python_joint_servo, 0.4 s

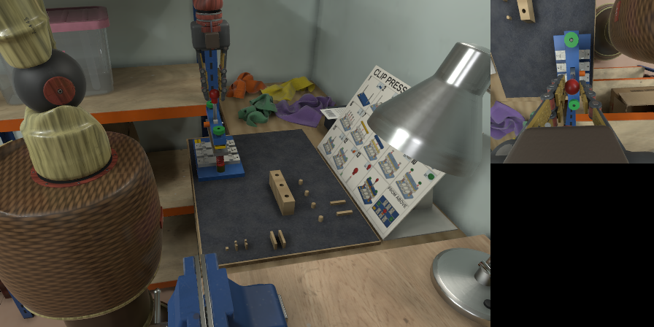R joints -30 -13 29 118 -1 45 118, 365 193 186, 1 0 -100, -100 -4 -1, 26. Torso joints 251. Camera 309 -720 551, 13 83 -55, 99 -15 0
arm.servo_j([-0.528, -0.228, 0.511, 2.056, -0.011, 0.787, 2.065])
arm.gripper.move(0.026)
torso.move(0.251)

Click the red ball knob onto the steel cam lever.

arm.servo_j([-0.525, -0.224, 0.513, 2.056, -0.005, 0.787, 2.058])
arm.gripper.move(0.060)
